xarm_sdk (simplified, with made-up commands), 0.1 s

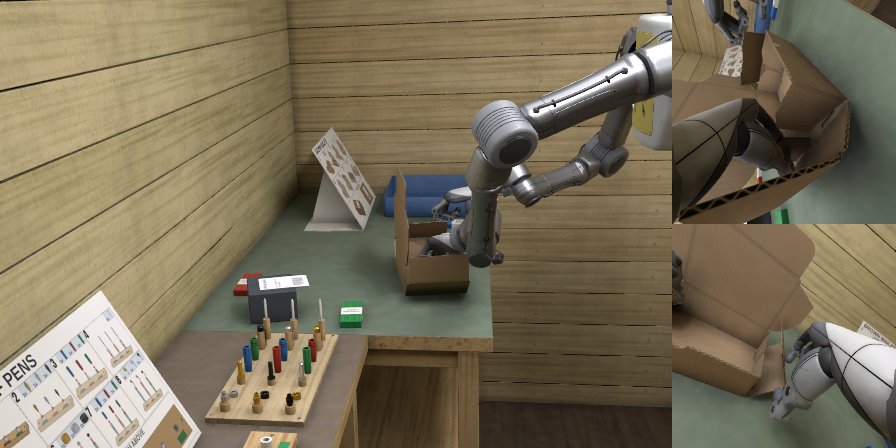R 566 -225 86, 33 6 -94, 94 4 33, 28, tips 15 20 122, 17 81 123, 7 47 80, -11 44 72. L 626 46 40, 63 15 -76, -29 95 -5, 0, tips 19 -45 121, 19 -59 123, 7 -48 68, -11 -47 60. Base. Camera 500 1900 720, 17 -95 -27, -99 -16 -5
right.set_servo_cartesian([565.9, -225.2, 85.6, 160.6, -2.6, 93.1])
right.set_gripper_position(228)
right.move_thumb(14.7, 20.3, 122.4)
right.move_index(16.7, 81.3, 123.1)
right.move_middle(6.9, 47.4, 80.3)
right.move_ring(-10.9, 43.7, 71.7)
left.set_servo_cartesian([625.5, 46.1, 39.6, -176.3, 40.2, -160.5])
left.set_gripper_position(0)
left.move_thumb(18.8, -45.2, 121.4)
left.move_index(19.3, -58.8, 123.1)
left.move_middle(7.1, -48.5, 67.8)
left.move_ring(-10.7, -47.1, 60.1)
base.move(0.0, 0.0, 0.0)

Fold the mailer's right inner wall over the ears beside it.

right.set_servo_cartesian([565.5, -214.5, 80.4, 156.9, -3.1, 93.3])
right.move_thumb(14.4, 20.4, 122.5)
right.move_index(16.4, 81.0, 123.5)
right.move_ring(-10.9, 43.7, 71.8)
left.set_servo_cartesian([626.5, 46.7, 36.5, -176.4, 40.0, -160.5])
left.set_gripper_position(3)
left.move_thumb(18.9, -64.2, 113.2)
left.move_index(24.4, -37.3, 108.6)
left.move_middle(7.1, -48.0, 68.2)
left.move_ring(-10.7, -46.4, 60.4)
base.move(0.1, 0.1, 0.0)
